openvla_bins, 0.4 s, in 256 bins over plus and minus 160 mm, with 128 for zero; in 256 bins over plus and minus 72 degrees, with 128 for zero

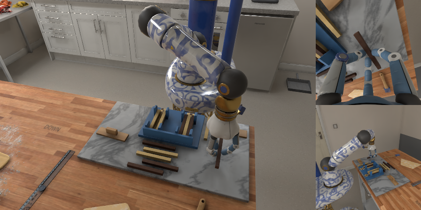R 191 143 718, 3 78 62, 21 61 -77, 15, tips 0 -15 146, 16 9 146, -13 7 146. Base. Camera 625, -3 -78 -63

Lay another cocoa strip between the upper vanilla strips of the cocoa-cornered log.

84 88 141 128 128 128 20 128 128 128 127 128 127 128 128 128 128 128 128
